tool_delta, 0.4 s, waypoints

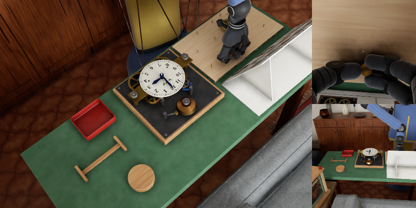R 200 1088 893, -1 100 0, 76 0 65, 3, tips 0 -15 159, 15 10 160, -15 12 161. Camera 1929, -8 84 53, 100 10 0

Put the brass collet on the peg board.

R500501506500500500497t500502500i500498499m500497499
